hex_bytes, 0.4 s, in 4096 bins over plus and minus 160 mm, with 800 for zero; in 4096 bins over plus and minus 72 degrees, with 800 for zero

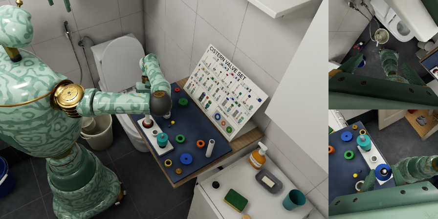R -71 960 753, -6 83 -55, -97 -18 -16, 43. L -528 723 1227, 0 100 0, 87 0 -50, 110. Base. Camera 1115, 1 79 61, 100 -1 0

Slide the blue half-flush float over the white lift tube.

7F18238398C17A6864A72800800800800800800000800800800
